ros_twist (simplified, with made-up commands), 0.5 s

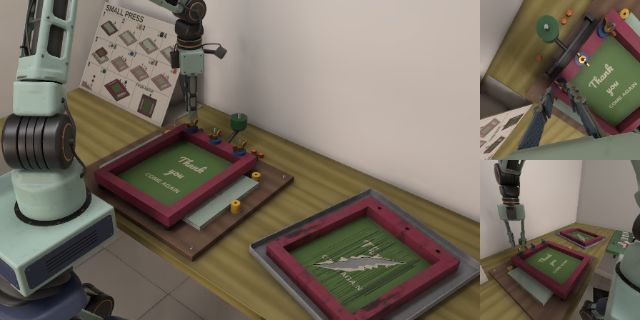R 528 78 940, 1 0 -100, -62 -79 -1, 31. Base. Camera -387 -781 1621, 66 49 -56, 62 -79 3

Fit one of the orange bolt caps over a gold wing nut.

twist: {linear: {x: 0.053, y: -0.008, z: 0.020}, angular: {x: 0.01, y: 0.01, z: 1.10}}
gripper: {position: 0.028}
cmd_vel: {linear: {x: 0.000, y: 0.000}, angular: {z: 0.000}}
